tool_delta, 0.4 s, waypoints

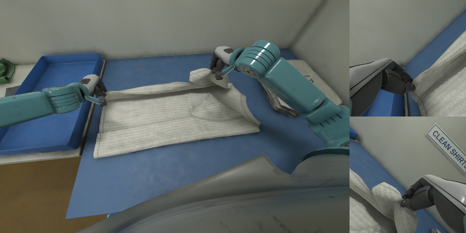R 162 356 453, -7 95 32, -19 -33 93, 0, tips 16 40 125, 22 53 126, 4 48 126. L -314 433 397, -4 95 32, 12 32 -94, 0, tips 17 -39 125, 22 -53 126, 3 -48 126. Base. Head -20 58. Camera 509, 0 85 53, 100 0 0

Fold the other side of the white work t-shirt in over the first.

R500500499500500500500t504540477i497474486m501485491 L500500499t504460477i496528485m502514491 B500500500
